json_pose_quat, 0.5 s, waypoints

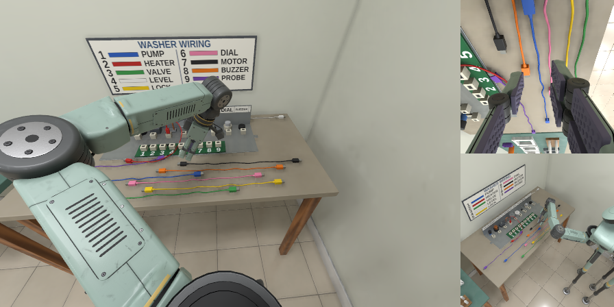R 720 107 143, 5 47 -88, -99 12 0, 29. Base. Head -5 42. Camera 239 -8 553, 74 -6 -67, -9 -100 0
{"arm": {"position": [0.720, 0.107, 0.143], "rotation": [0.181, -0.643, 0.726, 0.162], "gripper": 0.029}, "base": [0.000, 0.000, 0.000], "head": [-0.087, 0.732]}

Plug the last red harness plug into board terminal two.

{"arm": {"rotation": [0.181, -0.643, 0.727, 0.162]}, "base": [0.014, 0.090, 0.000], "head": [-0.089, 0.732]}
